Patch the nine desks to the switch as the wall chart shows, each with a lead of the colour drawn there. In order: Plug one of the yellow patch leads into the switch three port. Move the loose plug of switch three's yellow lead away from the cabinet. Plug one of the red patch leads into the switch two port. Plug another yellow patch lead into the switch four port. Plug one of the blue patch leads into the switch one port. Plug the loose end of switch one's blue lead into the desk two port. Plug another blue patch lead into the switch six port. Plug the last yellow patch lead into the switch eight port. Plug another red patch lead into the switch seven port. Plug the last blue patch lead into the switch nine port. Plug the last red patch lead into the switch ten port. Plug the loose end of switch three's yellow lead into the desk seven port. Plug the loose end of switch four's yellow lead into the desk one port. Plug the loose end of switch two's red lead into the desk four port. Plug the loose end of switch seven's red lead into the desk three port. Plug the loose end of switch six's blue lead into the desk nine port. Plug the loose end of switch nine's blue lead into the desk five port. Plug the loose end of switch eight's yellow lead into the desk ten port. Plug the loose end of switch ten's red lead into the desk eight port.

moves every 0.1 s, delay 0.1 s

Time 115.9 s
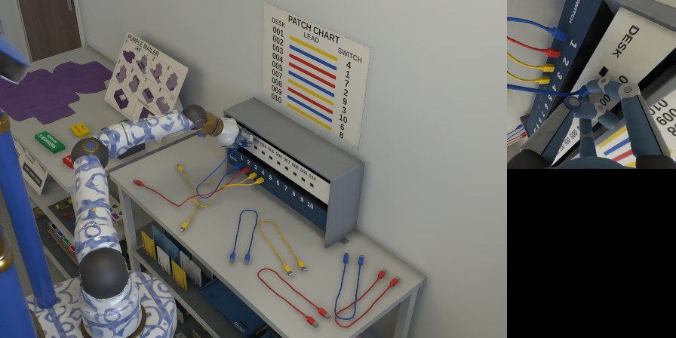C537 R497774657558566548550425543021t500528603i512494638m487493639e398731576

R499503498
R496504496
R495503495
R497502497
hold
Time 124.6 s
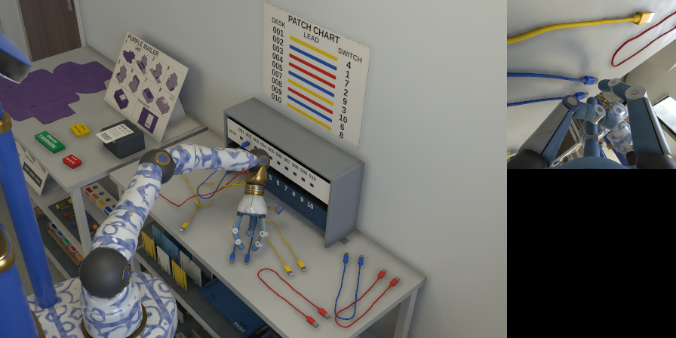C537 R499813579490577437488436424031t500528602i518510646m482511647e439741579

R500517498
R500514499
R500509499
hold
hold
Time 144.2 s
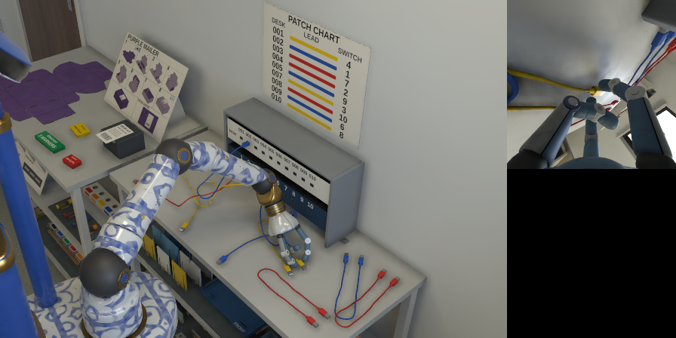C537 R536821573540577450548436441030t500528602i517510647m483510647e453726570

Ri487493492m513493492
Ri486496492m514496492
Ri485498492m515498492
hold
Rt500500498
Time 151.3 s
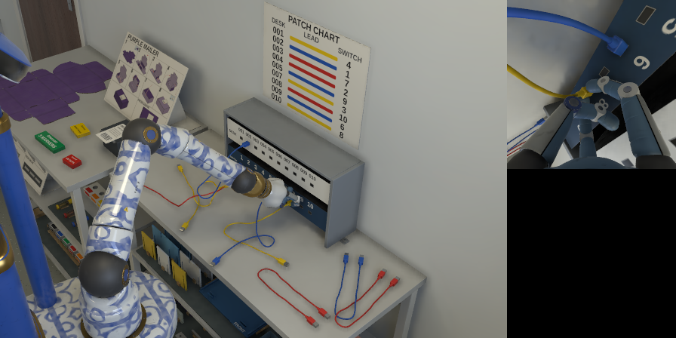C537 R533800617558566547551425542022t500528601i512493639m488493639e435709566

R498502499
R496503497
R494502497
R496501498
hold
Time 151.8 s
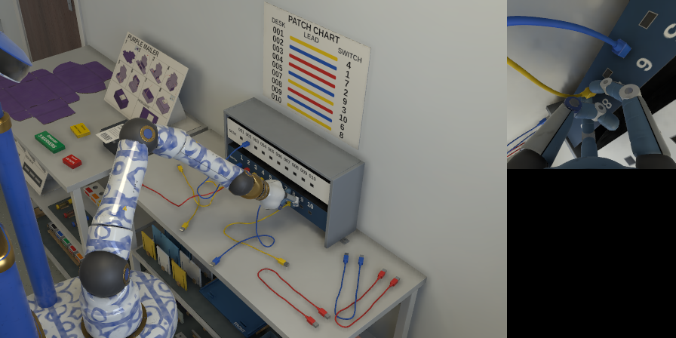C537 R531801616559566547550425542019t500528601i512499642m487499642e433710567

hold
hold
Ri508505499m492505499
hold
Rt500500501i508504499m492504499
Ri509505500m492505499
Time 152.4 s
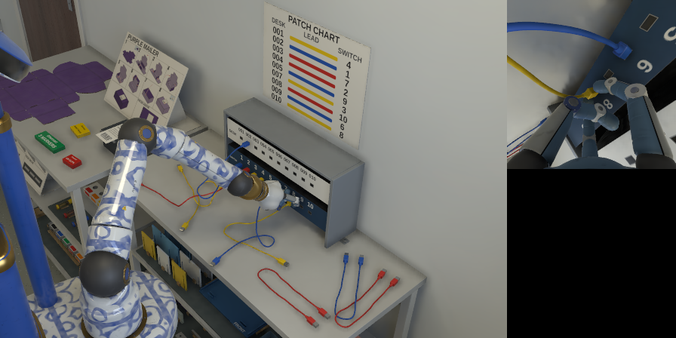C537 R530801616559566547550425542027t500528601i517504641m482504641e432710567

Ri504505503m497505503
Ri499504504m501504504
Rt500500498i495502503m505502503
Ri494501503m504501503
Ri492502502m503501502
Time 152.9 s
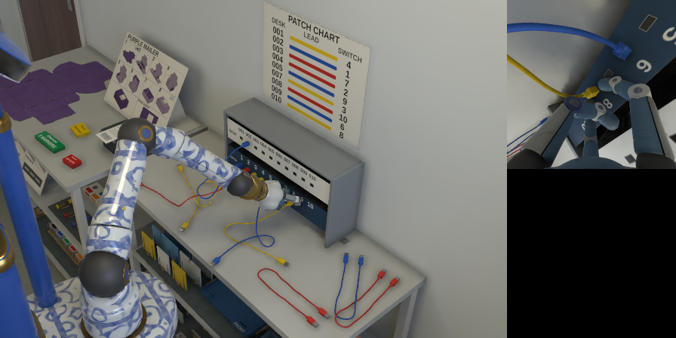C537 R530801616559566547550424542032t500528601i519508644m480509644e432710567

Ri492503502m502502503
Rt500500501i495505503m501503503
Ri501507503m500505503
R501499500t500500502i508508503m499506502
R497493497i510507500m498508500
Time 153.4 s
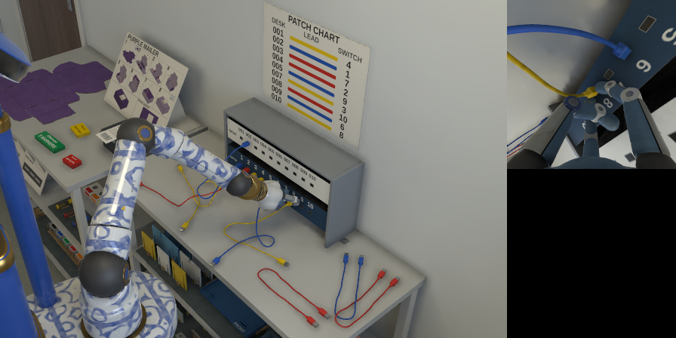C537 R530801615559566547550425542026t500528601i512509647m483509647e432710567

R492485491500501500500i508504499m497508499
R489480479500505501500
R490481468499510501500i499497499m500495499
R498491460499517502500i498497500
R502499471499515501500
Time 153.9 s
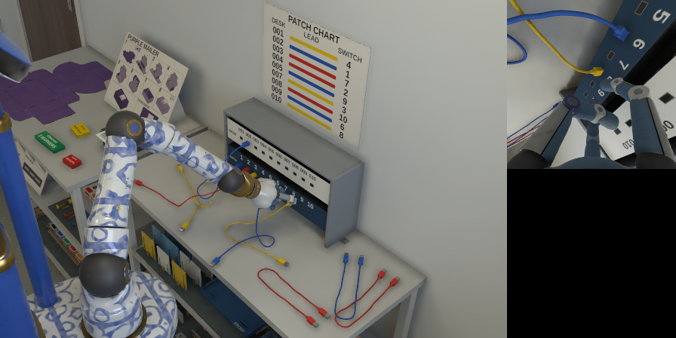C537 R526793605563566541555425537035t500529602i520512646m480514647e427701561

hold
hold
R508504468500517502500
R516509438499534504500
R518510434499536504500
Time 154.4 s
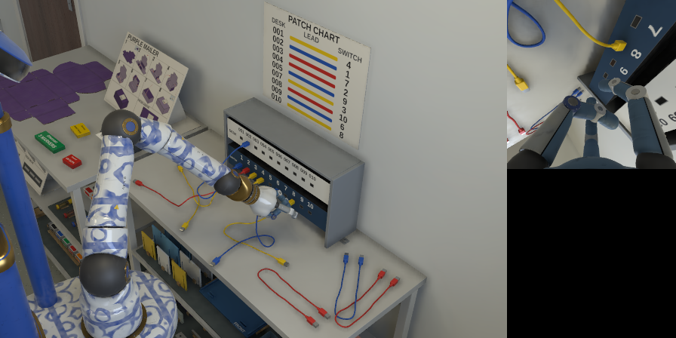C537 R529795590569568523565427522031t500528602i518511646m481510646e425700560

R516510444499532503500
R515509447500530503500
R514509448500529503500
R515510448500529503500
R515510450501529503500e531506495
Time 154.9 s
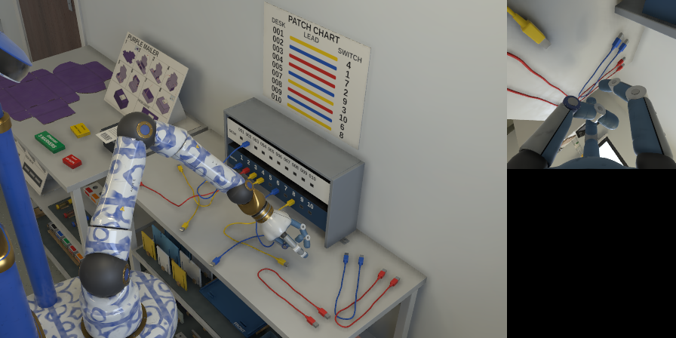C537 R538800559567573482570431482031t500528603i518510646m481510646e434701560

R515509449501529503500e534506493
R515509450501528502500e535509493
R513512455501525502500e533512494
R511514463502520502500
R507517477501513501500
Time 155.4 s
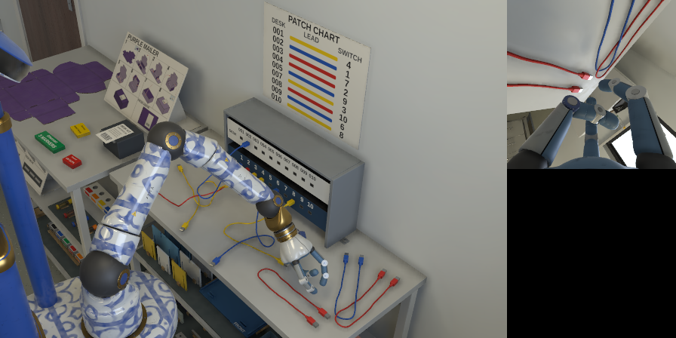C537 R546806532547576455555435448031t500529602i518510646m481510646e452706557

R503518489500506500500
R501512497
hold
hold
hold
hold
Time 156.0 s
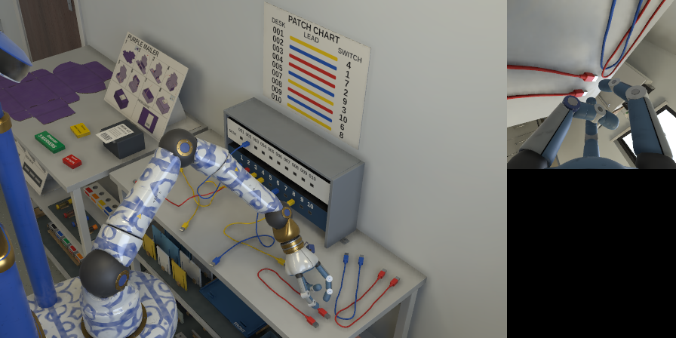C537 R547812528543576452551436443031t500529602i518510646m481510646e458712558

R501505500500501500500
R503511500
R504515500500501500500
R503516500500501500500
R501513500
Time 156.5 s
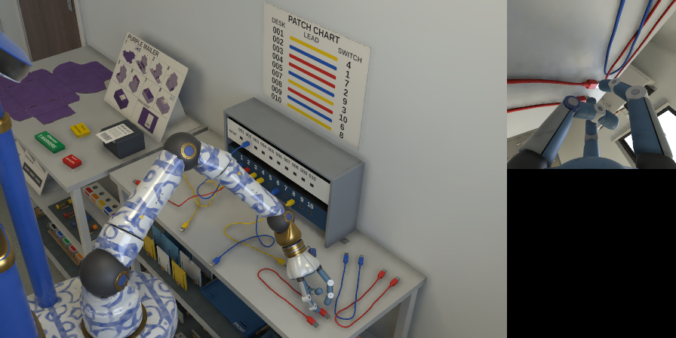C537 R548817528542576451550436442031t500528602i518510646m481510646e460715559

R501508500
hold
R500501500
hold
hold
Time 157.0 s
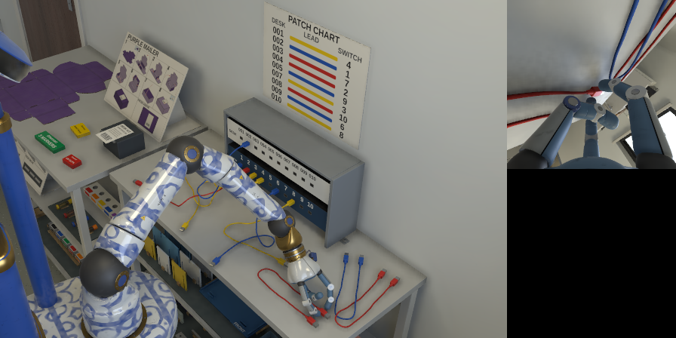C537 R549820528542576451550436442031t500528603i518510646m481510646e462718560

Ri494496501m506497501
Ri487492493m513493493
Ri487492493m513493493
Ri487493492m513493492
Ri486496492m514496492
Ri484498492m515498492
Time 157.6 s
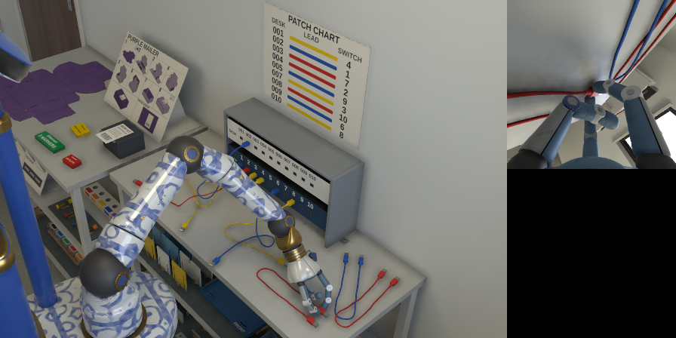C537 R549820528542576451550436442021t500528602i512504643m487504644e462718560

Ri485499492
hold
hold
Rt500499498
hold
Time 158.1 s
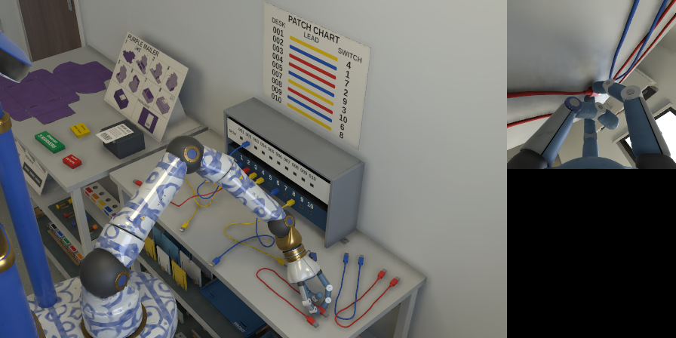C537 R549820528542576451550436442020t500528601i512503643m488504643e462718560

hold
R499488500
R498477503500499500500
R493472514500492500500
R488472527500485500500
R481476540500478500500
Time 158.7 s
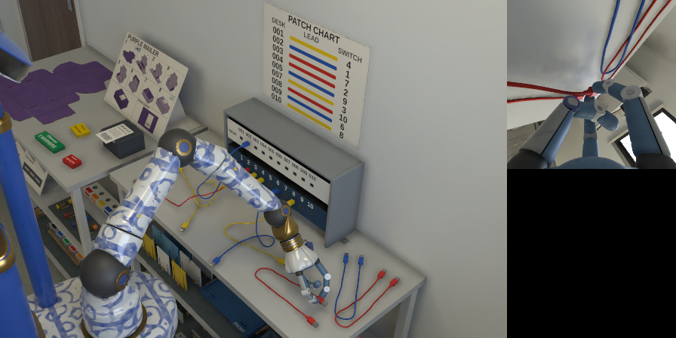C537 R547811532546577455554436446019t500527601i512503643m488504643e457712559

R478481548500473499500
R476484551500471499500
R476485552500471500500
R477486552500471500500
R477488552500471500500
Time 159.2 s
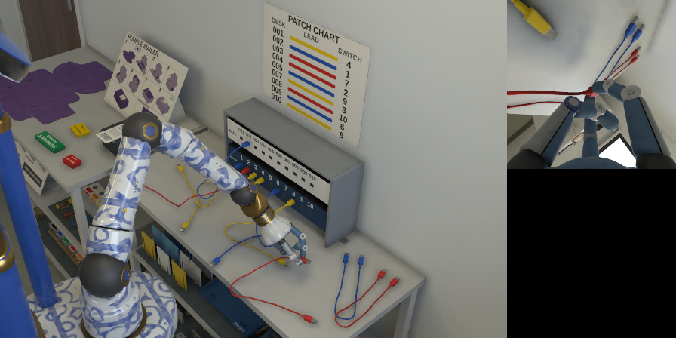C537 R535801559563576483573435479019t500527601i512503643m488504643e438700558

R477490552500471500500
R477492552500470500500
R477494553500470500500
R477495554501470500500
R478496554501470500500
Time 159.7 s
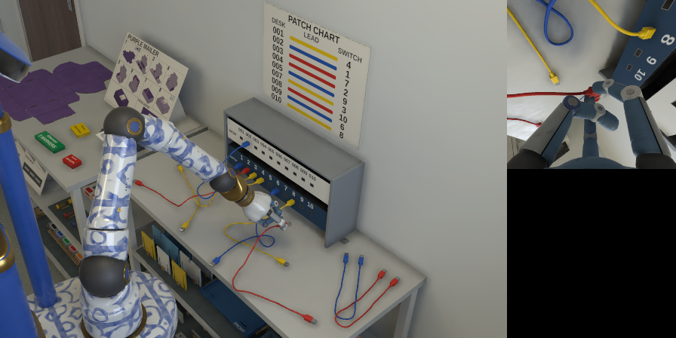C537 R522797588563576518573435521019t500527601i512503643m487504643e429693553

R481498553501471500500
R493502547501477500500
R504507541501483500500
R512510530501490500500
R515511517
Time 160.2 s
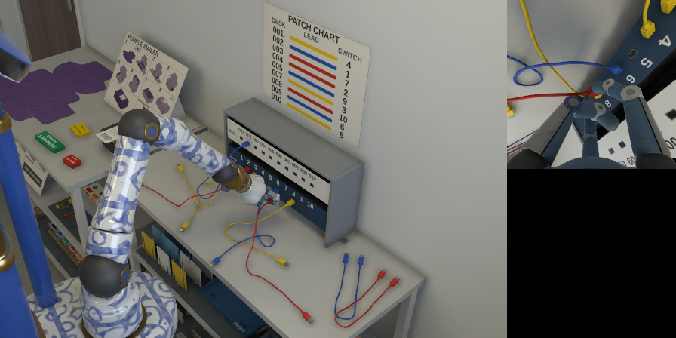C537 R516798615550575542558434549019t500527601i512503643m487504643e437693551

R511507507
hold
hold
hold
hold
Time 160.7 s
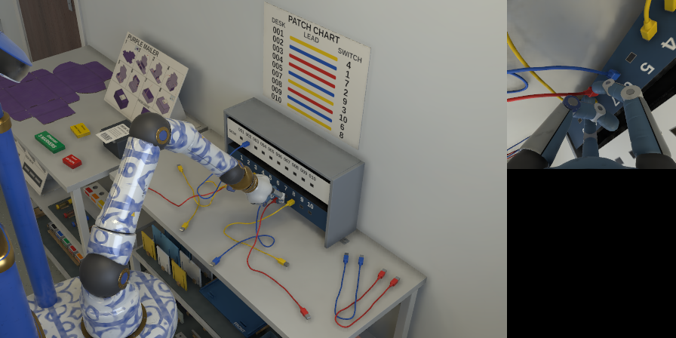C537 R519801618550575543557434549019t500527601i512503643m487504643e443697552

hold
R502500502500502500500t500501502
R505500504500503500500t500501499
R506500505500503500500t500500499
R506499504
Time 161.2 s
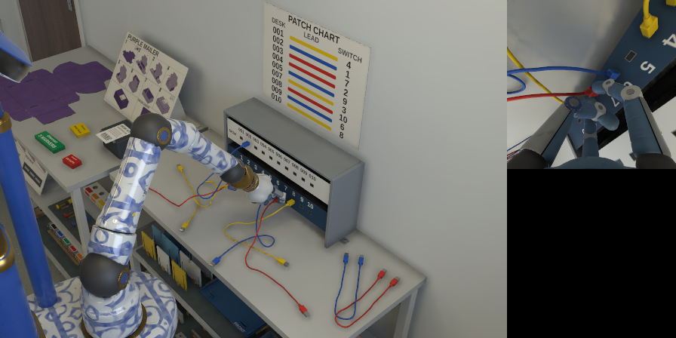C537 R521801619551575542558434547020t500528601i512503643m487504643e444698553

R505499504
R506499505t500500501
hold
R502500502
R502500501
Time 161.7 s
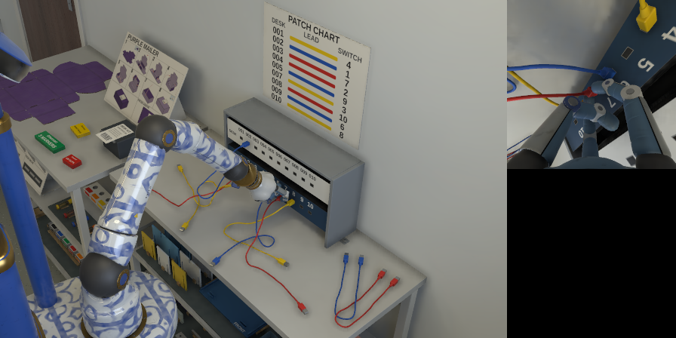C537 R523801621551575542559434547019t500528601i512502642m487502642e446699553

hold
hold
R501503500500500497500
R501502501500501495500
R502500504500501496500
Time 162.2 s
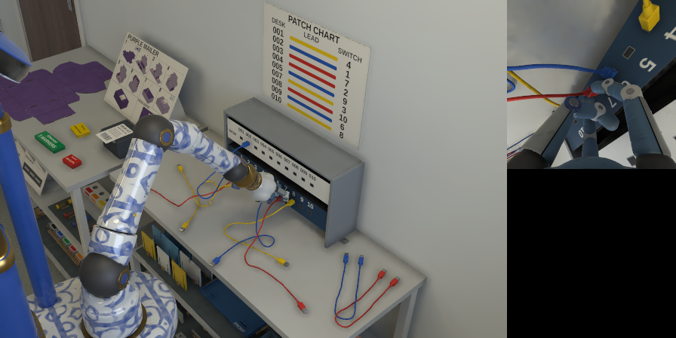C537 R523801620553574542557432547019t500528601i512501642m487502642e445699555

R504499504501500497500
R504501503
hold
hold
hold
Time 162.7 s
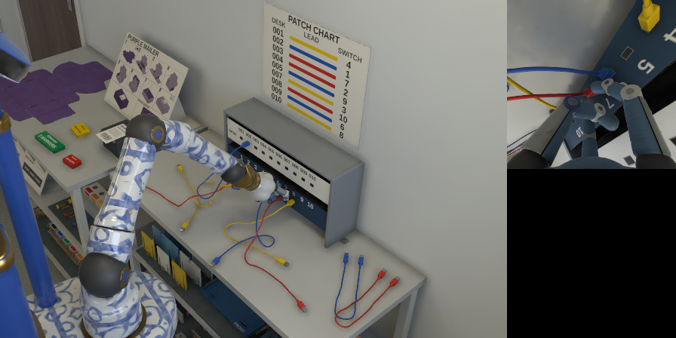C537 R524801621556572542555430546019t500528601i512501641m487501642e439702559

Rt500501502i487499498m513499498
Ri483498492m517498492
Rt500500499
Ri483500491m518500490
R502501501
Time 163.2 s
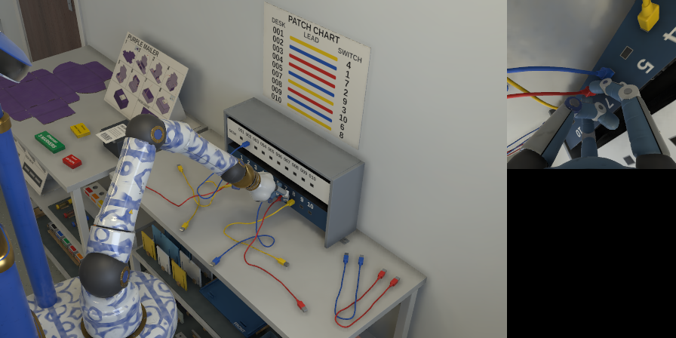C537 R524801622556571542555430546019t500528601i511499642m487499642e439702559

hold
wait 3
R504502502501500499500
R506502504502500498500
R508503506503500496500
R510502507504500495500
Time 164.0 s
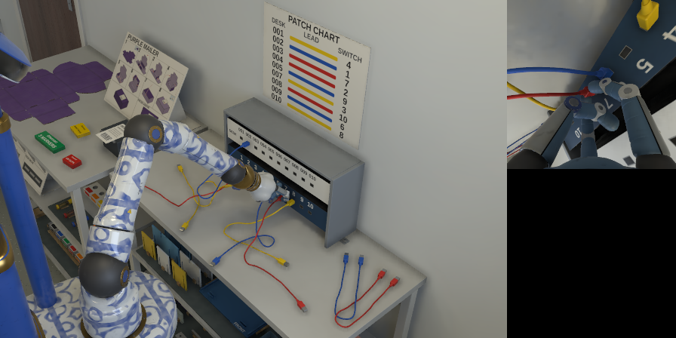C537 R525801622557569544553428544020t500528601i511496640m487497641e438703561

R511501509
R512500509501501498500
hold
R505501504
R502502502t500500501
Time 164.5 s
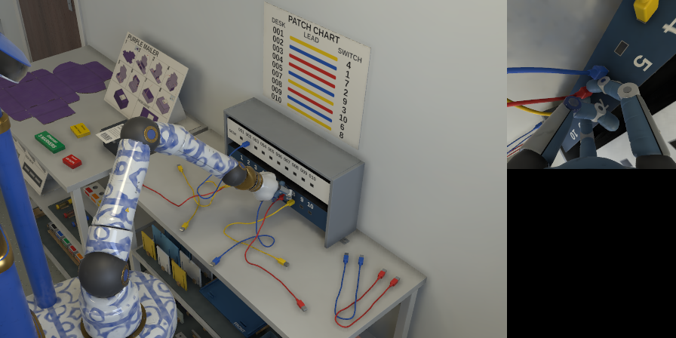C537 R527800624560566545551425542021t500528601i512494640m488495639e435707565

R498503499
R496503496t500500502
R495503495i482502492m517502493
R496502496i482499491m518499491
hold
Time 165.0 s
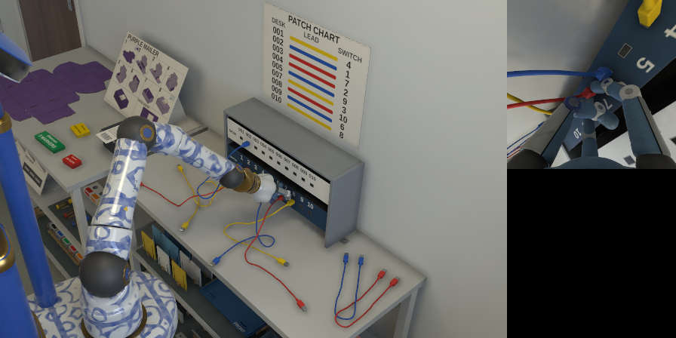C537 R525801623560565546550424542019t500528603i512501643m488501642e432708566

hold
Rt500500497i499502497m500502497
Rt500500498i508505499m492505499
Rt500500499
Rt500500501i508504498m492504498
Ri509503498m492504500
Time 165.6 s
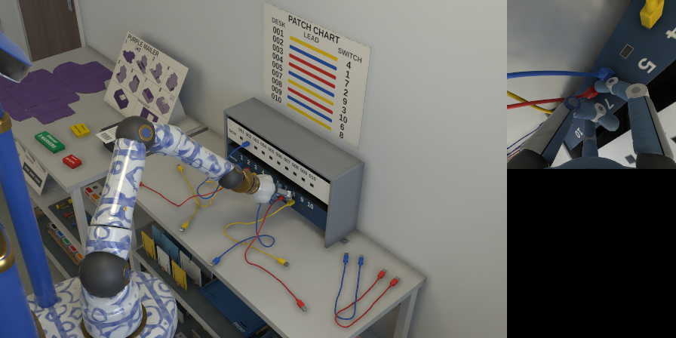C537 R525801622561565545550424542028t500528601i517505641m482506641e431708566

Rt500500501i509502498m495502500
Rt500500501i513503500m498501501
Ri513503504m497501503
Ri510500504m496501503
Ri504496504m494501504
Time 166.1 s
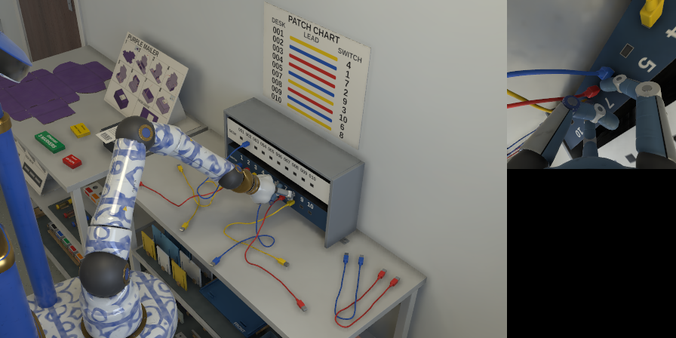C537 R525801622561565545550424542035t500528602i524509639m479508640e431708566

Ri499492502m492501503
Ri497490502m490501503
Ri497490502m490502502
R497497497i501491502m491503501
R492489492i507495502m492503500
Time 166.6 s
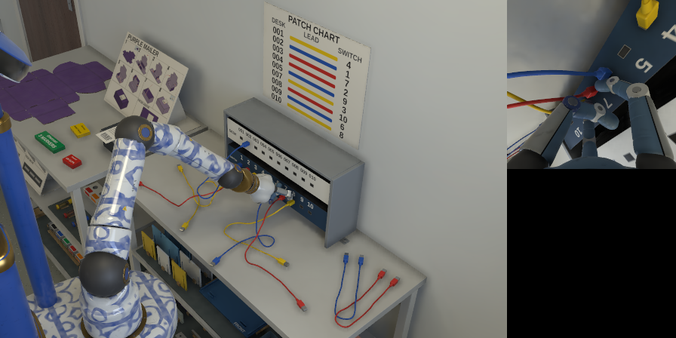C537 R524801622560565546550424542031t500528602i517504642m476507642e431707566

R488481482499498500500i513501501m495502498
R488478471499495501500i507508501m504500499
R496485458499492502500i498509502m509500502e507472472
R509495448499488502500i493507502m510500502e522478472
R520502445498485503500i493504502m509499502e537486473
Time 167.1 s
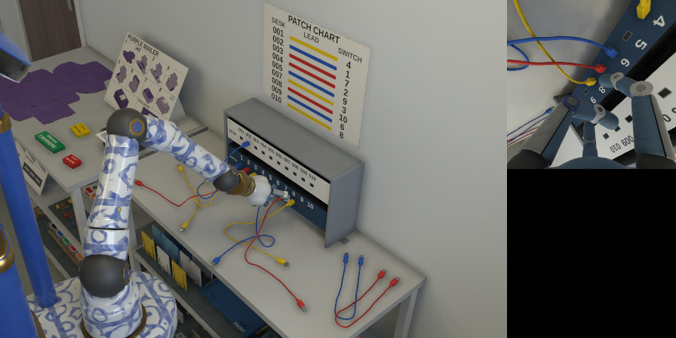C537 R521792607555567550547425547038t500528602i525507645m475510643e429696556

R529505446497485503500m505500503
R535506449497485503500i497501501
R538506452497484503500m501501502e547512486
R543507457497484502500e548521492
R547510463497484502500e552530494
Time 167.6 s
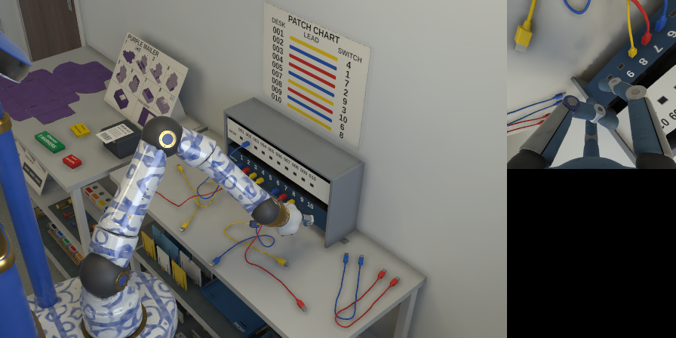C537 R537795581536571560535430562032t500528602i519510646m481510646e452695545

R552514474497485502500
R556518485497485502500
R552520493497486501500
R545521497498488500500
R532520500499492500500
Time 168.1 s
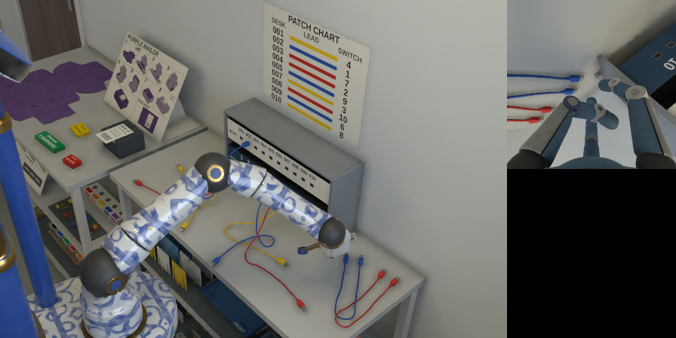C537 R564805571515576563519435574031t500528602i518510646m481511647e480717541

R517521501
R506516502501499499500
hold
hold
hold
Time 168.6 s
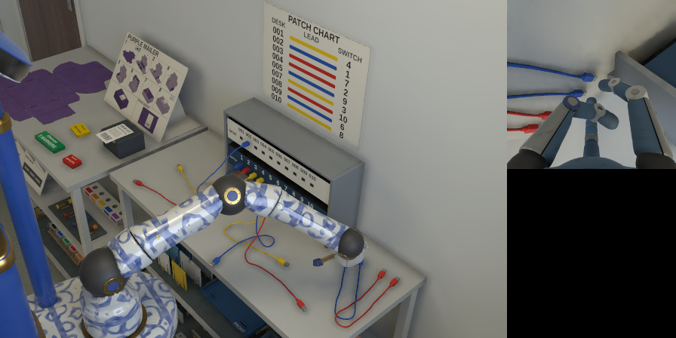C537 R571812571511577563514436575031t500528602i518510646m481511647e490731537

hold
hold
hold
R501499501
hold
hold
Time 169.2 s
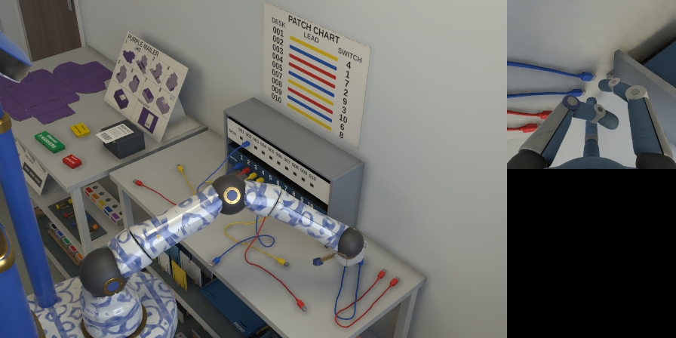C537 R571812571512576563514436575031t500528602i518510646m481511647e489730537

hold
R499505500
R498511501
R498516501
R498517501500499500500
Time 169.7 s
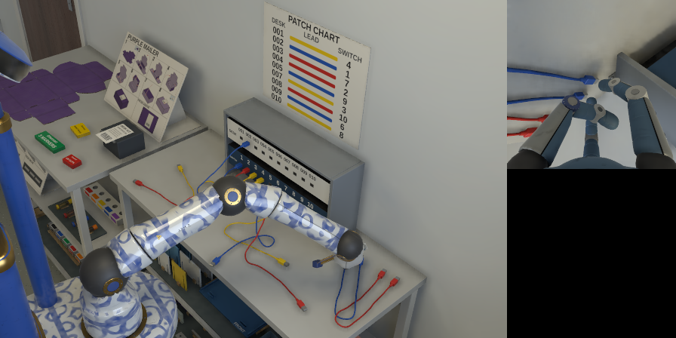C537 R571815572512576563514435575031t500528602i518510646m481511647e490731537

R499513500
R500508500
hold
hold
hold
